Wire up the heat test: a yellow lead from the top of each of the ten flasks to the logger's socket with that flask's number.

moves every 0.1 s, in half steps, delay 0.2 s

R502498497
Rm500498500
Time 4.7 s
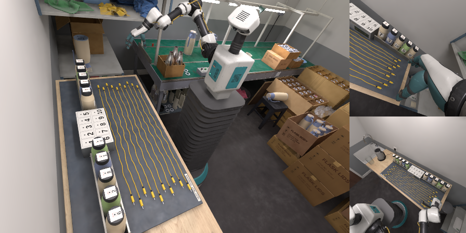C543 R466634540500600500408500461096t515488623i521606624m504606625r487607622l472604602e551570599

Ri498500500m500481499r500489501l500498501
R501496498i496500500m500456485r500458494l502476507
Ri495500500m502444462r502436467l506446496
Rm502458456r503448447l507438468
Ri498500500m502481468r502475456l504462454
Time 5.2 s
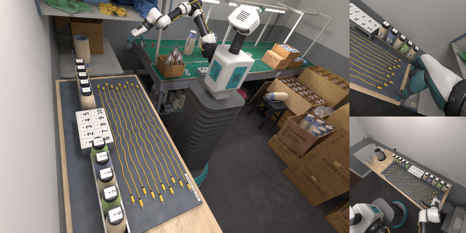C543 R466634540500600500408500461092t515488623i519606624m504585623r487591622l472598605e551570599

Rl502488462
Rm500499494l500500484
Rm500500495r500501495l501500495
B500503501
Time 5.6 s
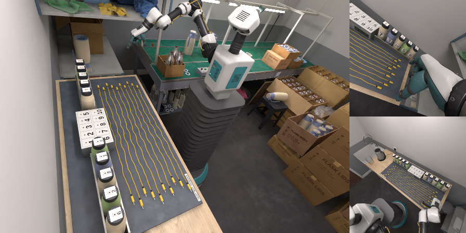C543 R466634540500600500408500461072t515488623i516605624m506543579r490539571l478539563e551570599

B501509505
Rl500500499 B501518510
B501528515
B502537520
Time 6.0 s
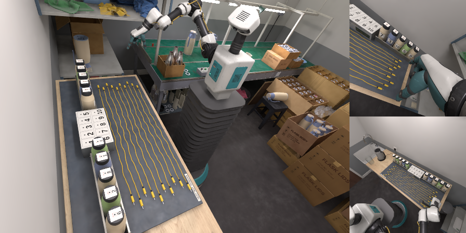C543 R466635539500600499408500460072t515488623i516605624m506543574r490540567l479539560e551570597

B502545524
B502552528
B502558531
B502563534
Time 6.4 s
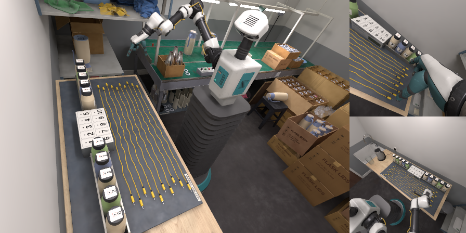C543 R471634511500600500411500454072t515488623i516605624m506543574r490540566l479539560e551569579

B502565536
B502567537
B503569537
B503568536
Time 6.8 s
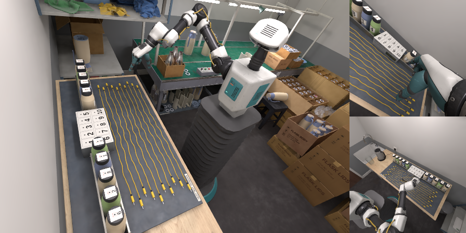C543 R479634476500600500416500446072t515488623i516605624m506543574r490540566l479539560e553569548

B502565535
B502563535
B502559532
B502553528
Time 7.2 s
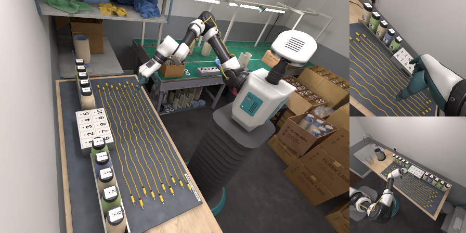C543 R493634434500600500422500437072t515488623i516605624m506543574r490540566l479539560e559570515

B502546525
B501538521
B501530517
B501522512
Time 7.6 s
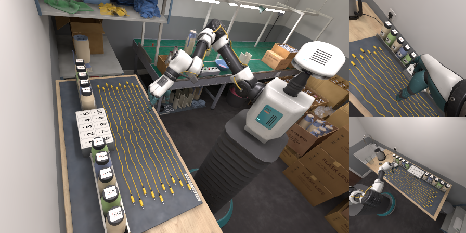C543 R510634399500600500429500430072t515488623i516605624m506543574r490540566l479539560e566571488

B501512507
hold
hold
hold
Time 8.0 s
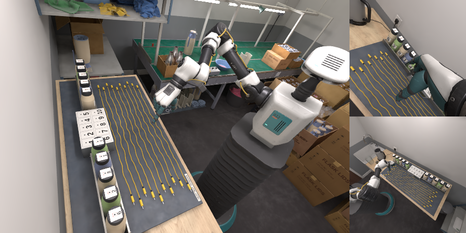C543 R516634388500600500431500428072t515488623i516605624m506543574r490540566l479539560e570571478

hold
hold
hold
hold
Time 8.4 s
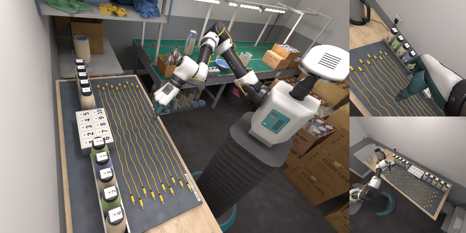C543 R515635390500600500431500428072t515488623i516605624m506543574r490540566l479539560e570570477

hold
hold
E494499
R503496498 E473494
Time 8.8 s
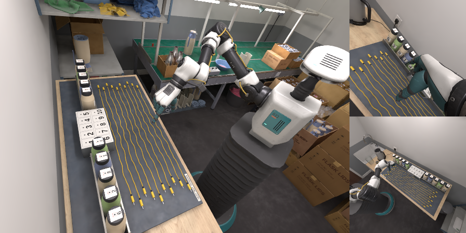C543 R516634389500600500431500428072t515488623i516605624m506543574r490540566l479539560e570570477

E442488
E413482
E399479
E406480
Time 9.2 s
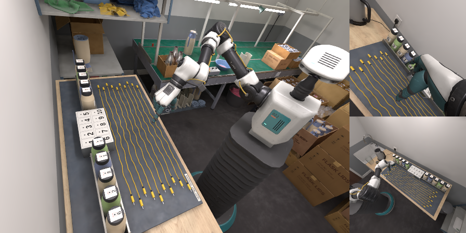C543 R515634389500600500431500428072t515488623i516605624m506543574r490540566l479539560e570570477

E434486
hold
hold
hold
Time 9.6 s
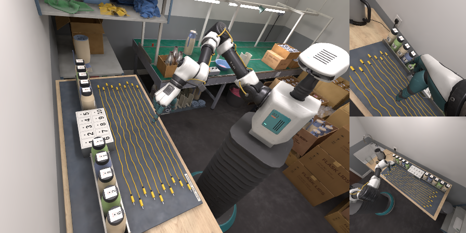C543 R515634389500600500431500428072t515488623i516605624m506543574r490540566l479539560e570570477

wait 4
R501498498
R499498497500502500500
R494500498500506500500
R491502496500512500500
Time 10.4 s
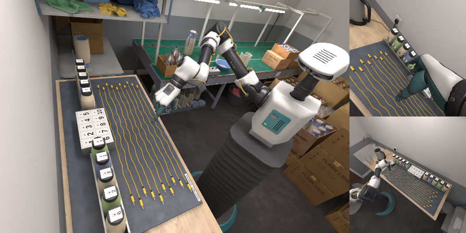C543 R515634389500600500431500428072t515488623i516605624m506543574r490540566l479539560e570570477

R484504496498516499500
R480506496497518501500
R476506495497522501500
R474510494496526500500
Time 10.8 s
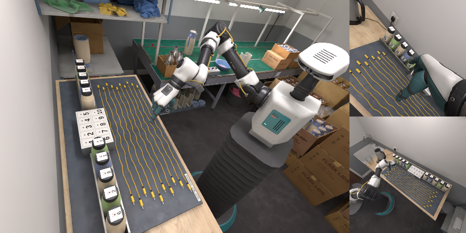C543 R513635389501600499426500433072t515488623i516605624m506543574r490540566l479539560e570569475

R471510493493528502500
R469512492492528503500
R468512490492530503500
R468514488490530503500
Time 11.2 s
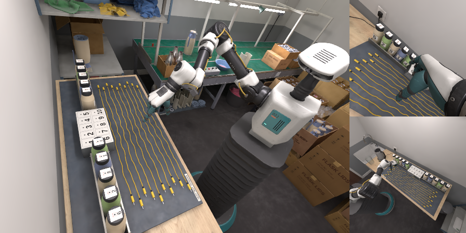C543 R507638388500600496415498447072t515488623i516605624m506543574r490540566l479539560e568569472

R469516486488530504500
R468518483487530506500
R471520482485530505500
R474522479483526504500
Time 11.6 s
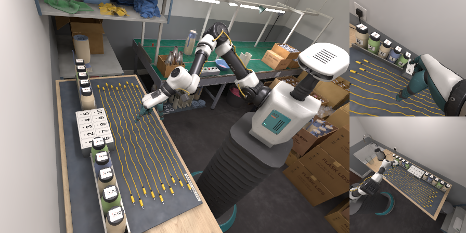C543 R500641386496599490406493467072t515488623i516605624m506543574r490540566l479539560e565568466

R477522476483524506500
R479524477483524506500
R483526476481522504500
R488526476481518504500
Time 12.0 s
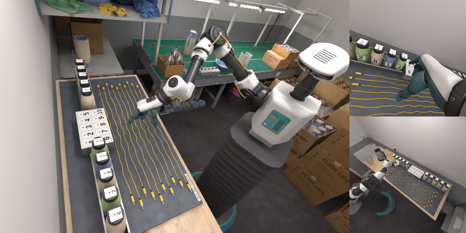C543 R494646382491598481402488484072t515488623i516605624m506543574r490540566l479539560e561569458

R492526476481516504500
R496526477482514502500
R498524478483510500500
R500524478485508501500
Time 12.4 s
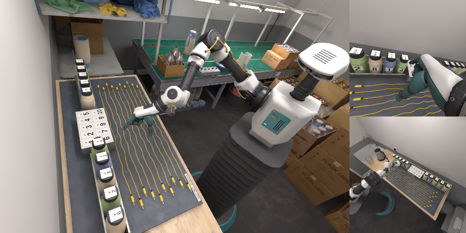C543 R490652377485595471401484500072t515488623i516605624m506543574r490540566l479539560e558571451

R503522482487508501500
R504520484487508499500
R505518487490506498500
R506514490492504499500
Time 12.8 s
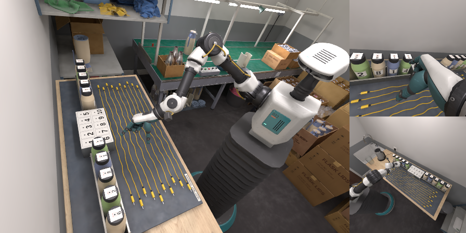C543 R489658371481590461402484511072t515488623i516605624m506543574r490540566l479539560e556573446

R505508491494502500500
R504504495
R503500499498500499500
hold
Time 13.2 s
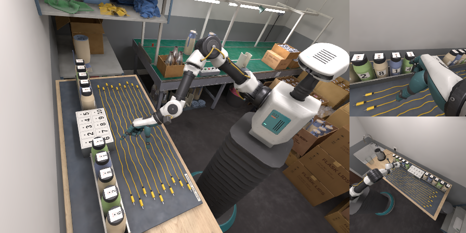C543 R489662369481588456402486515072t515488623i516605624m506543574r490540566l479539560e554575443

hold
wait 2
R504494500
R507492498
R507492498
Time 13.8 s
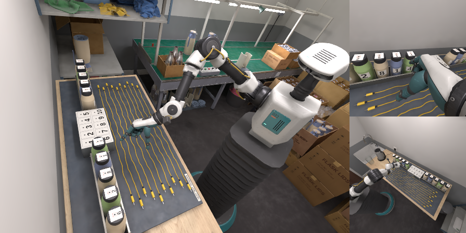C543 R489662368481587455402487515072t515488623i516605624m506543574r490540566l479539560e554575443

hold
hold
hold
hold
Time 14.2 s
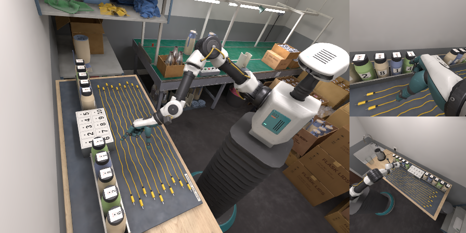C543 R490662368481587455402487515072t515488623i516605624m506543574r490540566l479539560e554575443

hold
R504496501503498503500
R504496501505496504500
R504496501507494503500
R504496501509492504500
R506496502510492506500
R506498502510490506500
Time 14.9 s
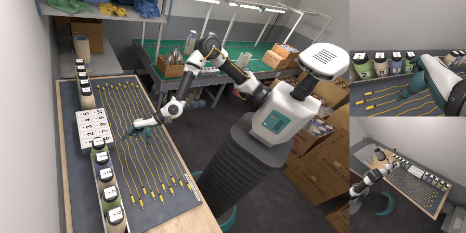C543 R490662368481588457402485513072t515488623i516605624m506543574r490540566l479539560e554575443

R506498502514488508500
R505496504517486507500
R505496504519486507500
R505496504520484510500
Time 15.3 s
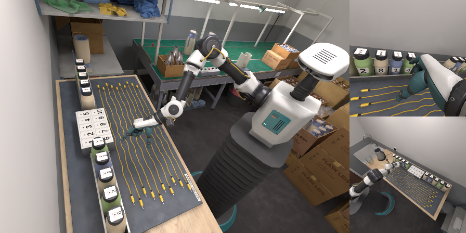C543 R490662369480591464402480503072t515488623i516605624m506543574r490540566l479539560e554575443

R505498504522482511500
R504498506523480511500
R504498506523480511500
R506496507527480513500
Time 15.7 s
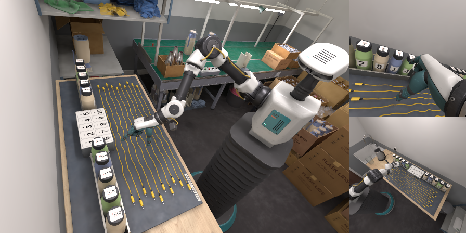C543 R490662370478594473404475491072t515488623i516605624m506543574r490540566l479539560e555574443

R505496508529478513500
R503494508531476514500
R503496510533474515500
R503494510533474515500
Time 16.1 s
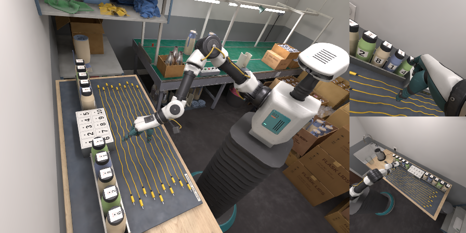C543 R490662373472595489410470469072t515488623i516605624m506543574r490540566l479539560e555574443

R500494511535474516500
R500492511536474518500
R500490511538472519500
R500490511540470518500
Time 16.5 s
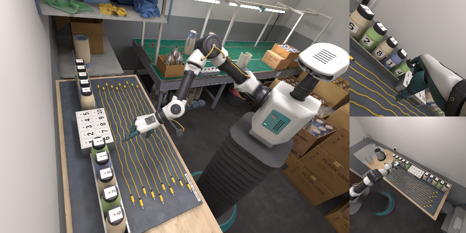C543 R490662375462592506421471446072t515488623i516605624m506543574r490540566l479539560e555574444

R498488512542470519500
R498486512543470521500
R498484510543470521500
R496484509545470522500
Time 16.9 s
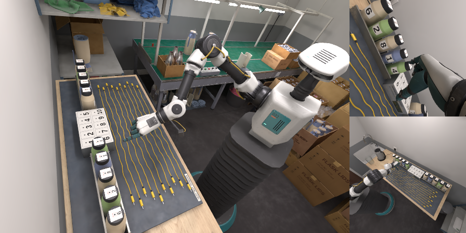C543 R488660378448582522438481424072t515488623i516605624m506543574r490540566l479539560e555574445

R496482509546470520500
R496482509548468521500
R495480509549468523500
R495478507551468524500
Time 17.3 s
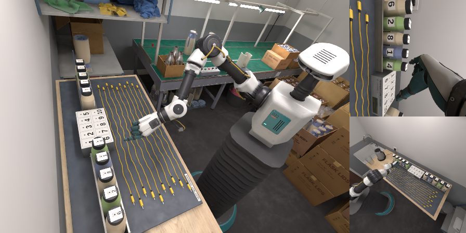C543 R486657381430564532458500409072t515488623i516605624m506543574r490540566l479539560e555574445

R496476505551470524500
R497474503551470524500
R495474502553470525500
R496472500553468525500
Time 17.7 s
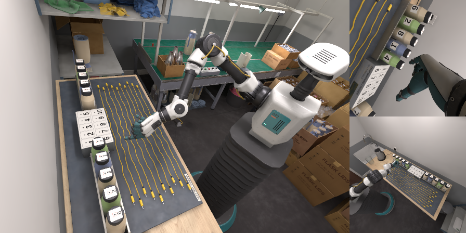C543 R484652382414539533477528407072t515488623i516605624m506543574r490540566l479539560e555574446

R496472499554468526500
R499472497554470526500
R500470496554472526500
R500470494554472526500
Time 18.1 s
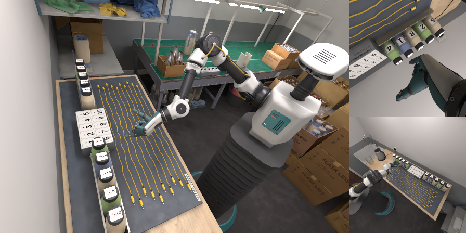C543 R482647382404515524488555417072t515488623i516605624m506543574r490540566l479539560e555574447

R501470492556470526500
R502472490556472526500
R502472488554474526500
R505474487556474526500
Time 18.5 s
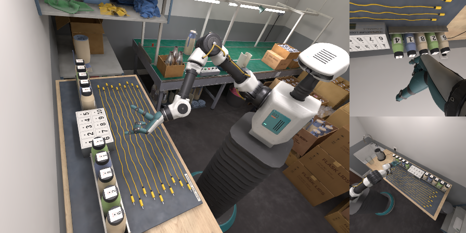C543 R481641380401491505490581442072t515488623i516605624m506543574r490540566l479539560e556574447

R508474486556472526500
R508476486554474526500
R508476486554476526500
R510478485556476528500
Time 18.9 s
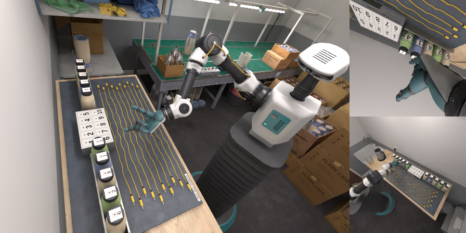C543 R482635376406475475480596480072t515488623i516605624m506543574r490540566l479539560e556573448

R511480483554476527500
R511482483552478527500
R513484484553480525500
R515486484553480525500
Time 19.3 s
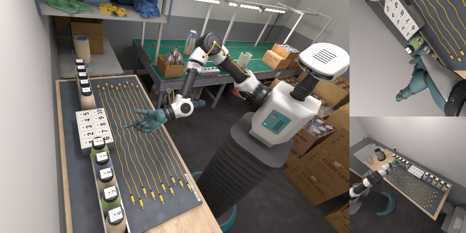C543 R483631372418473449462592513072t515488623i516605624m506543574r490540566l479539560e556573449

R515486484553480525500
R514488486550482526500
R513490488548482525500
R513492488547482523500
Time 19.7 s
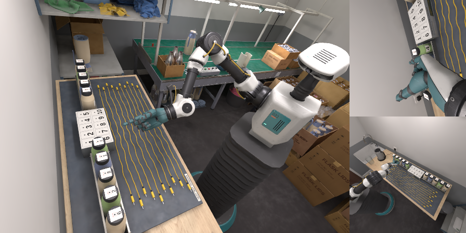C543 R486629368431483430444574537072t515488623i516605624m506543574r490540566l479539560e556573449

R513494488547484523500
R513494488544486524500
R513496490543486523500
R512496492541486520500
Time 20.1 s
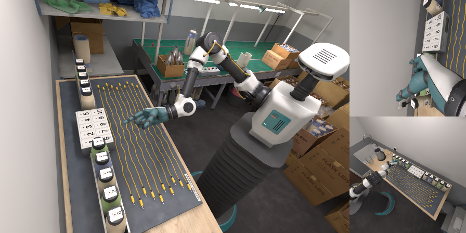C543 R488628366441497419430551549072t515488623i516605624m506543574r490540566l479539560e556573450

R511496494541488520500
R511496494540488520500
R511498494538488519500
R510498495534490518500
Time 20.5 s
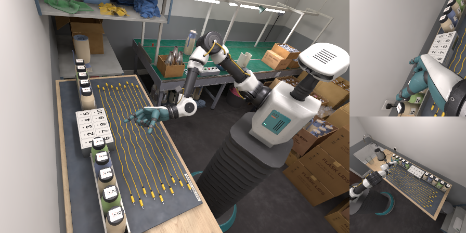C543 R490629364449514415419523553072t515488623i516605624m506543574r490540566l479539560e557573450

R510498495532492517500
R510498497532492517500
R510498497530492516500
R507498498526492515500
